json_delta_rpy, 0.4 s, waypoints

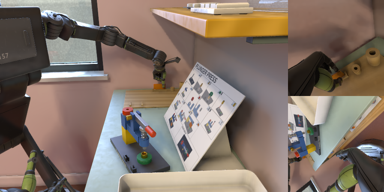R 417 -187 102, -41 90 17, 33 32 -89, 96, tips 15 -12 123, 21 106 124, 4 106 125, -13 107 122, -28 104 102. L 359 722 49, 6 7 -100, 49 -87 -3, 8, tips 15 -30 124, 15 -64 125, 7 -44 74, -10 -40 66, -21 -39 60. Base. Camera 888 -500 504, -44 82 -37, 88 47 -3

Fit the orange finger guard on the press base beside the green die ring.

{"right": {"position": {"x": 0.1, "y": 0.1, "z": 0.0}, "rotation": {"roll": 0.1, "pitch": 0.0, "yaw": 0.0}}, "left": {"position": {"x": 0.2, "y": 0.2, "z": 0.2}, "grip": 0.00, "thumb": {"thumb_x": 0.1, "thumb_y": -6.2, "thumb_z": 0.0}, "index": {"index_x": 1.1, "index_y": 4.7, "index_z": 0.0}, "middle": {"middle_x": -0.1, "middle_y": 0.1, "middle_z": 0.0}, "little": {"little_x": 0.3, "little_y": 0.0, "little_z": 0.1}}}
